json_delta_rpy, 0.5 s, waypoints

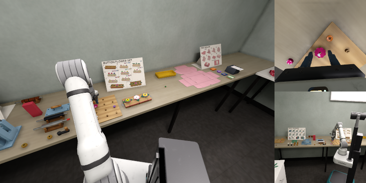R 373 -496 38, 0 0 -100, -24 -97 0, 52. Base. Head -82 39. Camera -65 64 684, 10 -77 -63, -99 -13 0

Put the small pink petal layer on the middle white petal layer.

{"arm": {"position": {"x": 0.0, "y": 0.8, "z": -6.9}, "grip": 0.32}}
